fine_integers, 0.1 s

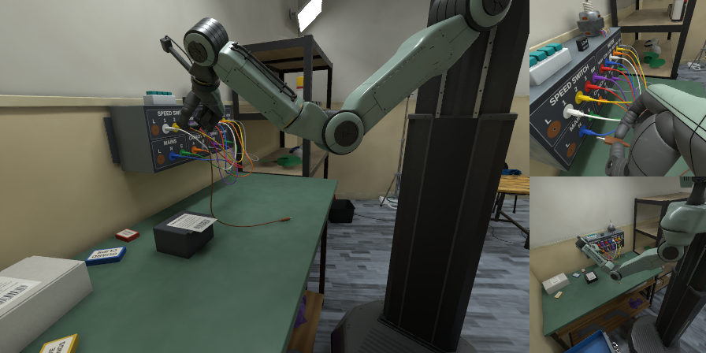R 523 -536 1116, 31 -53 -79, -92 -37 -10, 0, tips 22 41 129, 25 66 131, 8 54 75, -13 52 67. Base. Camera 868 90 1173, -69 -67 -28, -69 73 -3
52310,-53575,111643,22440,-15682,8476,0,2193,4150,12896,2479,6635,13087,835,5432,7508,-1332,5201,6748,0,0,0

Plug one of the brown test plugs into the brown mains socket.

52262,-53578,109315,22439,-15680,8482,0,2190,4588,12733,2570,6142,12832,832,5434,7498,-1328,5117,6812,-13,0,-2
